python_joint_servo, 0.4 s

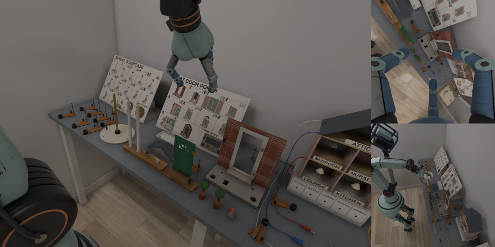R joints -13 -22 115 -1 49 50, 383 85 1244, 50 12 -86, 72 -62 32, 83, tips 0 -55 147, 40 23 147, -40 23 147. Torso joints 270. Base. Camera 34 -297 1418, 54 66 -52, 80 -59 10
arm.servo_j([-0.227, -0.389, 2.009, -0.022, 0.847, 0.867])
arm.gripper.move(0.083)
arm.move_thumb(0.000, -0.055, 0.147)
arm.move_index(0.040, 0.023, 0.147)
arm.move_middle(-0.040, 0.023, 0.147)
torso.move(0.270)
base.move(0.000, 0.000, 0.000)

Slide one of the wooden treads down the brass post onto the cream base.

arm.servo_j([-0.021, -0.178, 1.918, 0.022, 0.903, 0.675])
arm.gripper.move(0.050)
arm.move_thumb(0.000, -0.038, 0.147)
arm.move_index(0.024, 0.014, 0.147)
arm.move_middle(-0.024, 0.014, 0.147)
